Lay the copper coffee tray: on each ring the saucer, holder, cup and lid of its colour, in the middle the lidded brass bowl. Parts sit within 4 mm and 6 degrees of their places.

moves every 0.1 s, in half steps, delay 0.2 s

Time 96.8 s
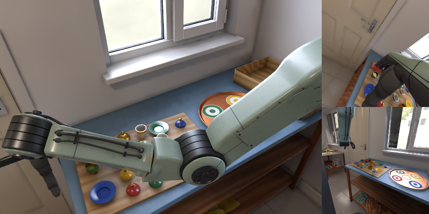C537 R422631352500600500462500592115t519487648i527625649m505626650r484626645e518604336

hold
R503500510500498500500
R505500527500496500500
R509500549500494500500
R513500570500490500500
R518500585500486500500
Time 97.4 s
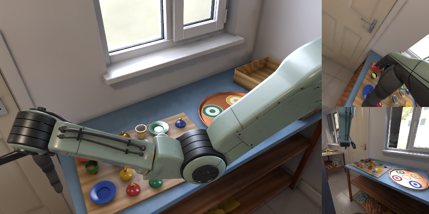C537 R423631358500600500459500591115t519487648i527625649m505626650r484626645e519606339

R524500596500484500500
R528498600500482500500
R531500601500480500500
R534500599500478500500
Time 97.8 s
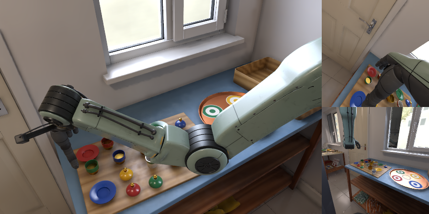C537 R427631376500600500450500586115t519487648i527625649m505626650r484626645e523610347

R538500597501478502500
R541500596500478500500
R543500595500478500500
R545498594500480500500
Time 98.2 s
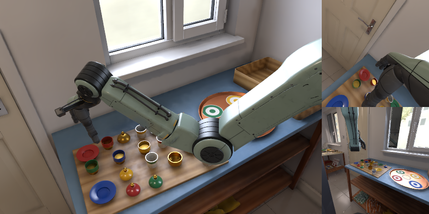C537 R435631398500600500435500576115t519487648i527625649m505626650r484626645e530615359

R549500592500482500500
R550500587500482500500
R551500579500484500500
R544498565501490502500
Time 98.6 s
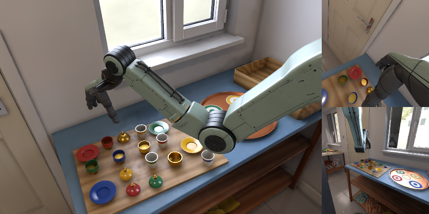C537 R445631419500600500424501565115t519487648i527625649m505626650r484626645e537617370

R533500548500494500500
R520500530500496500500
R508500512
R501502502502500499500
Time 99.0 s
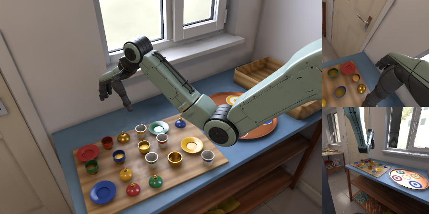C537 R454631432500600499419500559115t519487648i527625649m505626650r484626645e543618378

R499500498
hold
B498500505
B494500517
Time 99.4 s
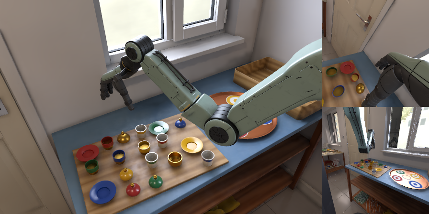C537 R454631433500600500419500559115t519487648i527625649m505626650r484626645e543618378

B488500532
R499498494 B484499542
B484499545
B486499538
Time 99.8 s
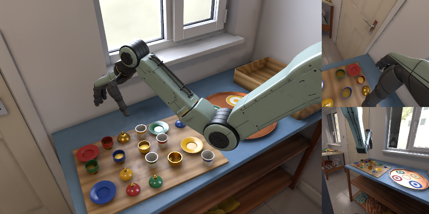C537 R449631420500600500415500553115t519487648i527625649m505626650r484626645e542618373

B491500525
hold
R501502506
hold
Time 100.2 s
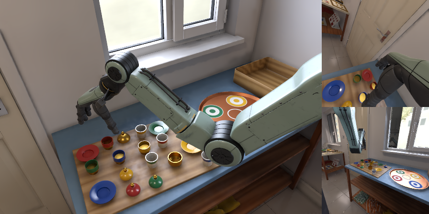C537 R443631398500600501410500544115t519487648i527625649m505626650r484626645e539618360

hold
hold
hold
Ri501500500r500497500
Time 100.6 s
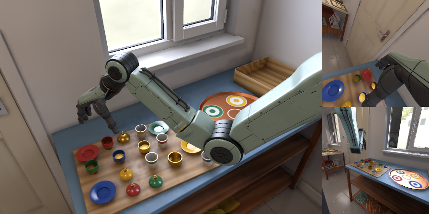C537 R443631400500600500410500545115t519487648i527625649m505626650r484626645e539618361

Ri502500500m501500500r500471500
Ri503500500m502500500r501436480
Rm503500500r502433450
Rr503458443
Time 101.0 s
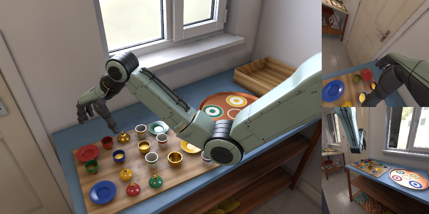C537 R443631400500600500410500545115t519487648i529625649m506626650r484589643e539618361

Rr502487462
hold
Rr500500493
R501498497t500502501i500498501m500498500r500501495
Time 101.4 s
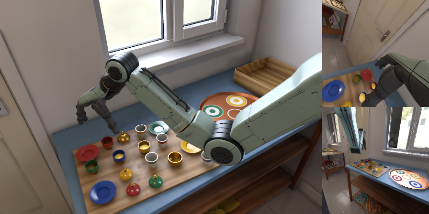C537 R443631400500600500410500545115t519487647i530625649m508626650r487548585e539618360

R499492489t500503501i500497501
R497494477t500509503i500494502m500495501r500500497
R495516460500498500500t500501500i501500500m500499500r500500499
R495544446500496500500i500501500
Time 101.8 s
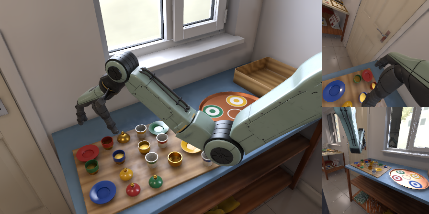C537 R443630397500600500410500544112t520491649i530622650m508623650r487548580e539618359

R495562437500496500500i500502499r500500501
R494568434500496500500
R493568437500496500500
R495564446
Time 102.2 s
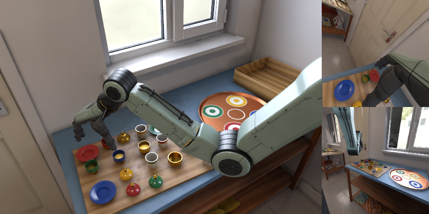C537 R441640386500600500409500542114t520490648i531622650m508623650r487548580e543622354

R497554463498498501500
R498538479
R500520491
hold
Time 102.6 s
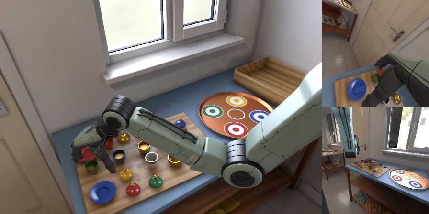C537 R440654375500600500408500540114t520490648i531623650m508623650r487548580e549626348

R500500500
R500500500
R500500500
R500510500e500510500
R500526500e500528500
R500542500e500540500
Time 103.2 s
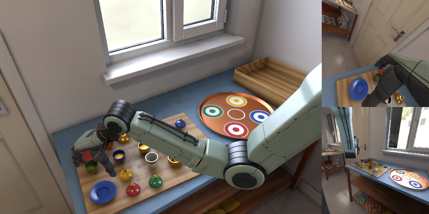C537 R440655374500600500408500540114t520490648i531623650m508623650r487548580e549626348

R500550500e502544499
R500550500e502542499
R500542500e502540499
R500538500e500540500
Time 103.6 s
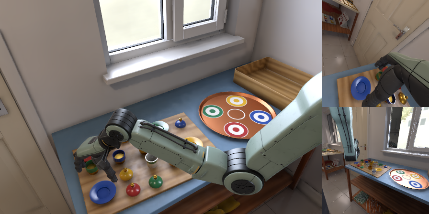C537 R440664374500600500408500540115t520490648i531623650m508623650r487548580e549634347

R500538500e500540500
R500530500e498538501
R500514500e496526502
hold
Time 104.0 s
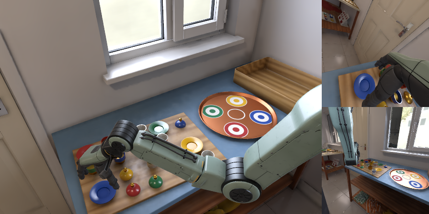C537 R440674374500600500408500540115t520490648i531623650m508623650r487548580e549645348

hold
hold
hold
R500524500
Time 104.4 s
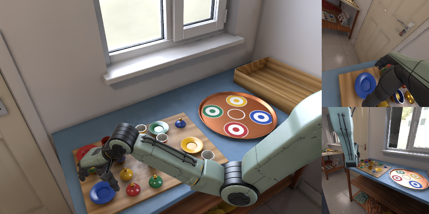C537 R440675374500600500408500540115t520490648i531623650m508623650r487548580e549646348

R502546499
R502552499
R502548499
R502538499
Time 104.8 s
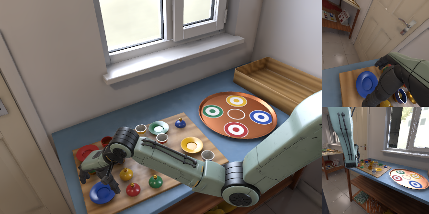C537 R440681374500600500408500540115t520490648i531623650m508623650r487548580e551647347

R500526500
R500512500
hold
R500500500
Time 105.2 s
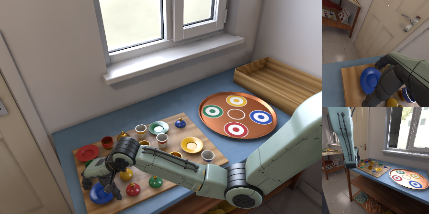C537 R440689374500600500408500540115t520490648i531623650m508623650r487548580e552648347

hold
Rt500504501i500497500m500498500
Rt500508501i500494500m500495500
Rt500511500i500491500m500492500
Rt500511500i500490500m500490500
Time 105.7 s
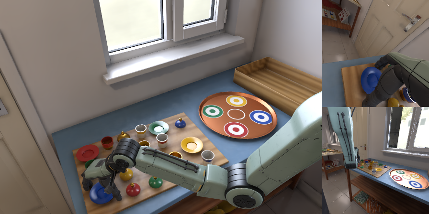C537 R440689374500600500408500540111t520492648i531620650m508622650r487548580e552648347

Rt500505500i500494500m500490500
Rt500501500i500499500m500495500
Rt500503500i500498500m500501500
Rt500508501i500497501m500499500r500500499
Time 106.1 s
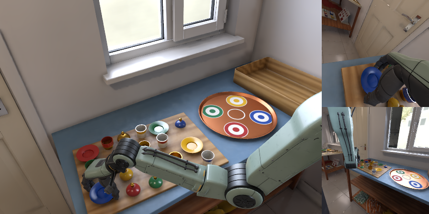C537 R440689374500600500408500540092t520501649i531611650m508611650r487548580e552648347

R500496500t500511501i500495501m500497500r500500496
R500482500
R501462502m500496500r500500496
R504440504t500508500r500500497
R513426509r500500497
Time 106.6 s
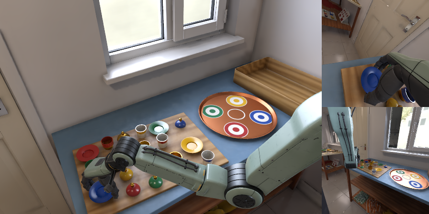C537 R440686374500600500408500540090t520503649i531612650m508612650r487548576e552647347

R544436525502506499500r500501497
R573458542502510499500
R590480551499512498500r500501497
R595494555499514498500
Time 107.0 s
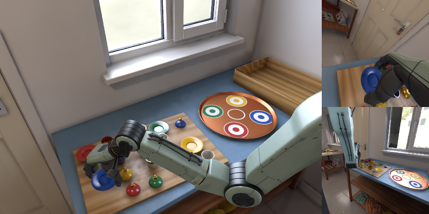C537 R449672380499600501410499544090t520503649i531611650m508612650r487549572e555649348

R595504555499516498500r500501497
R592508554499516498500
R595508555501516497500
R595506555501518497500r500501499
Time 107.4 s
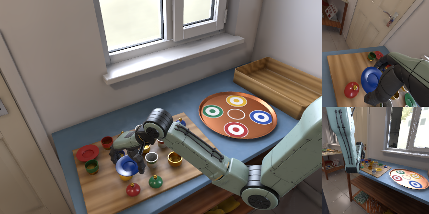C537 R467671390499600500415499553090t520503649i531611650m508612650r487550569e565652348

R595506555500518500500
R595506555500520500500
R592506554501520497500
R592506554501520497500
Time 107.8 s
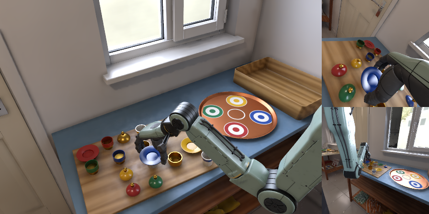C537 R488672402499600500423499563090t520503649i531611650m508612650r487551568e578655346

R594506553501520497500
R594506553501522497500
R592506554501522497500
R592506554501520497500
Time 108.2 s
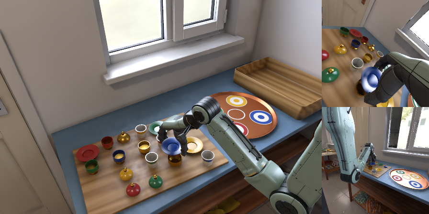C537 R512674416499600500435500576090t520503649i531611650m508612650r487551567e588656341

R592506554502522499500
R595508555502522499500
R593506556501522497500
R592504554501522497500
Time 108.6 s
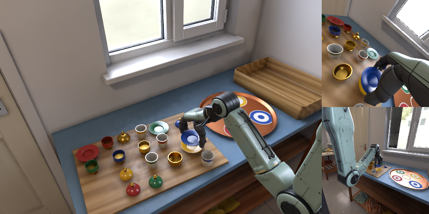C537 R532675428499600500448499586090t520503649i531611650m508612650r487551567e592656338

R592506554501522497500
R592506554501520497500
R593506556502520499500t501509501i499495500
R593506556502522499500
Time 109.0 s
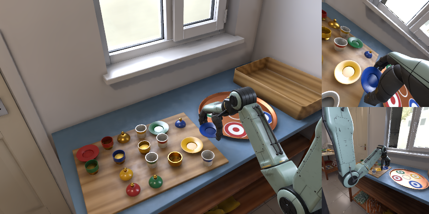C537 R550676438500600500461500592090t520503649i531611650m508612650r487551567e592656339

R593506556501520497500
R593504556501520497500
R592506554499520498500
R593506556501518497500
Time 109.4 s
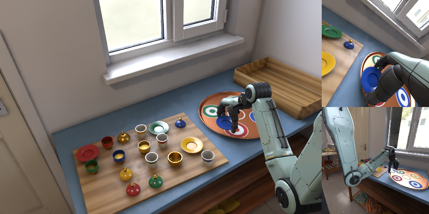C537 R574677452500600500477500597090t520503649i531611650m508612650r487551567e592656346

R593504556501518497500
R595504555502518499500
R595506555502516499500
R592508554501514497500
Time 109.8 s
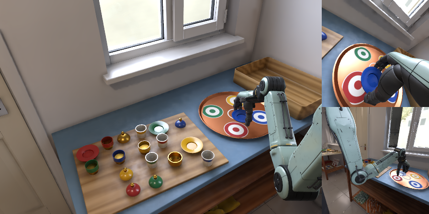C537 R592678463500600500489500599090t520503649i531611650m508612650r487551567e593655353

R587512553501512497500
R578518548502512499500
R557524534502508499500
R535528520501504497500
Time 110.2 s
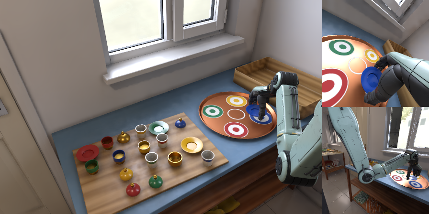C537 R614681475499600500501500600090t520503649i531611650m508612650r487551567e599652366

R516518510
R504506504
hold
hold
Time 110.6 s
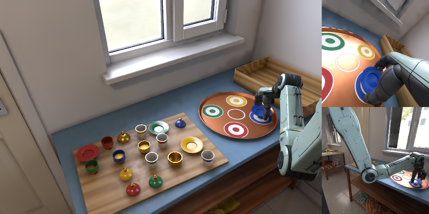C537 R619685478500600500502500600090t520503649i531611650m508612650r487551567e601651368

R504514494
R506526490
R505526493
R502516499
R500508500
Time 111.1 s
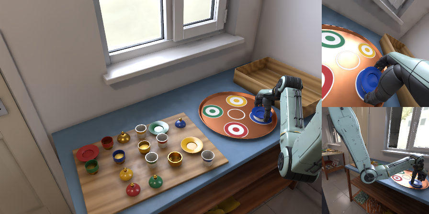C537 R619689477500600500502500600090t520503649i531611650m508612650r487551567e601652366

hold
hold
hold
R500500500t500504500i500497500m500498500
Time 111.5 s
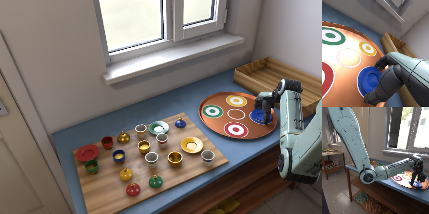C537 R620691477501600500502500600090t520503649i531611650m508612650r487551567e600652366

R500502500t500501500i500499500m500499500
Rt500499500i500501500m500501500
hold
R500498500t500499500i500501500m500502500
R500492500i500502500
R500478500t500495500i500505500m500505500r500500501
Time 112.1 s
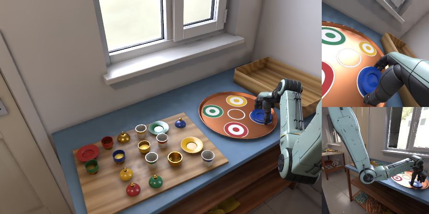C537 R620691477501600500502500600093t520501649i531613650m508613650r487551567e600652366

R493466499t500492500i500507500m500508500r500498506
R467462497500498500500t500490499i500508500m500509500r500499506
R437462491500494500500m500505500r500499507
R415472487498490501500t500497500r500499506
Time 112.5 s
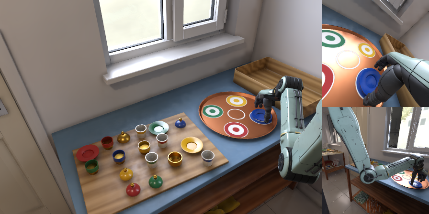C537 R618685477501600500502500600107t520494649i531620650m508620650r487550571e600652366

R401482485498486501500r500499505
R395490483500484500500r500499503
R395492483500484500500
R394492486499484503500
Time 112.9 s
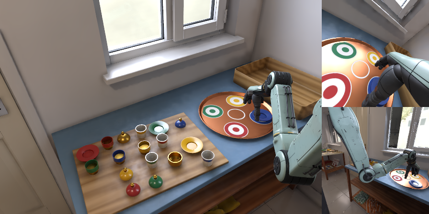C537 R599680474501600500494500600115t520489648i531623650m508623650r487549579e595653363

R396494485499482503500
R396494485499482503500
R396494485501482502500
R396492485500480500500
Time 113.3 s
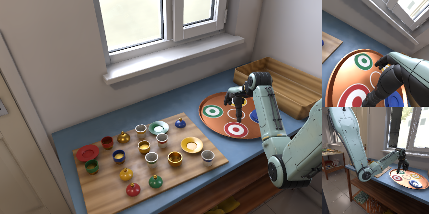C537 R578678471501600500483500598115t520489648i531623650m508623650r487548579e591653362

R396492485498480501500
R396492485499480503500
R396494485501480502500
R396494485501480502500
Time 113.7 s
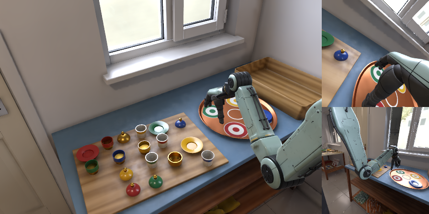C537 R552677467501600500467500594115t520489648i531623650m508623650r487548579e585653363

R396494485499482503500
R396492485499482503500
R396492485501482502500
R396492485501484502500
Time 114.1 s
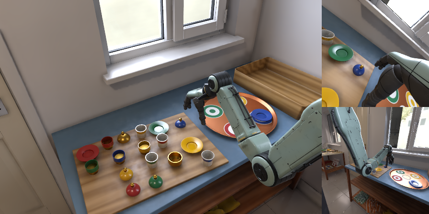C537 R531675464501600500455500589115t520489648i531623650m508623650r487548579e580651366

R396494485498486501500
R402496487498486501500
R411500487501488502500
R430506490501492502500
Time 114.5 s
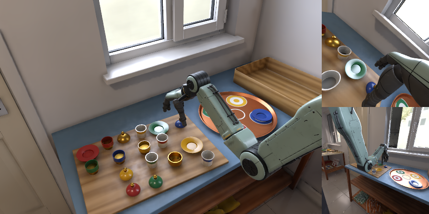C537 R508674460501600500444501583115t520489648i531623650m508623650r487548579e571648371

R452512493501496502500
R476508496501498502500
hold
hold
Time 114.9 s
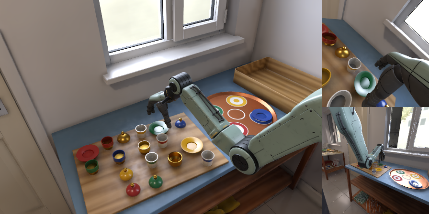C537 R492675458501600500439500579115t520489648i531623650m508623650r487548579e564645373

hold
R500522500
R500544500
R502550499
